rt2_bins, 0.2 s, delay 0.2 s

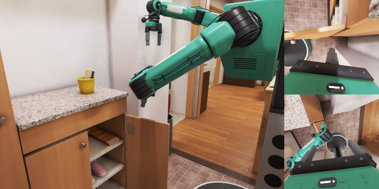R 577 36 615, 0 0 -100, 0 -100 0, 110. L 587 130 238, 11 26 -96, 98 -17 7, 0. Camera -87 984 614, 60 -75 -27, -78 -62 0

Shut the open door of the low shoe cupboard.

0 128 128 128 128 128 128 0 100 131 107 149 128 115 255
